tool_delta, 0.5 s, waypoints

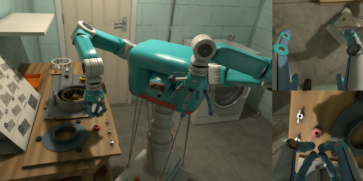R -144 522 744, -1 100 0, -96 0 29, 12, tips 0 -16 118, 11 0 116, 0 10 116, -11 0 116. L 219 393 646, 0 100 0, -83 0 55, 126, tips 0 73 123, 73 0 123, 0 -73 123, -73 0 123. Base. Camera 603, 3 47 88, 100 -6 0

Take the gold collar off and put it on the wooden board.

R444573445500500588525t500490505i516500507m500515507r485500507 L500500500500500500500 B500500500
